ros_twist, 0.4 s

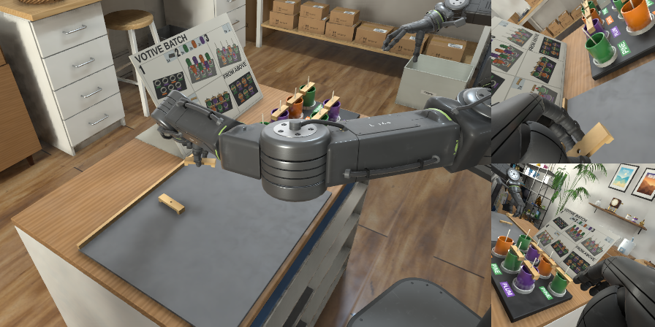R 519 -256 187, -3 44 -90, 59 73 34, 81, tips 13 -10 103, 18 89 104, 3 90 105, -11 90 102, -24 88 86. L 519 465 103, 0 1 -100, -72 70 1, 14, tips 13 -26 105, 20 -53 105, 5 -52 106, -8 -35 48, -18 -35 43. Base. Camera -129 807 662, 63 -46 -62, -59 -81 1

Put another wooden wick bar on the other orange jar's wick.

right_twist: {linear: {x: 0.000, y: 0.000, z: 0.000}, angular: {x: 0.00, y: 0.00, z: 0.00}}
right_gripper: {position: 0.081}
right_thumb: {thumb_x: 0.000, thumb_y: 0.000, thumb_z: 0.000}
right_index: {index_x: 0.000, index_y: 0.000, index_z: 0.000}
right_middle: {middle_x: 0.000, middle_y: 0.000, middle_z: 0.000}
right_ring: {ring_x: 0.000, ring_y: 0.000, ring_z: 0.000}
right_little: {little_x: 0.000, little_y: 0.000, little_z: 0.000}
left_twist: {linear: {x: -0.015, y: -0.176, z: 0.047}, angular: {x: 0.00, y: 0.00, z: 0.66}}
left_gripper: {position: 0.000}
left_thumb: {thumb_x: -0.002, thumb_y: 0.002, thumb_z: 0.001}
left_index: {index_x: 0.000, index_y: 0.000, index_z: 0.000}
left_middle: {middle_x: 0.000, middle_y: 0.000, middle_z: 0.000}
left_ring: {ring_x: -0.002, ring_y: -0.002, ring_z: -0.002}
left_little: {little_x: -0.001, little_y: -0.002, little_z: -0.002}
cmd_vel: {linear: {x: 0.000, y: 0.000}, angular: {z: 0.000}}
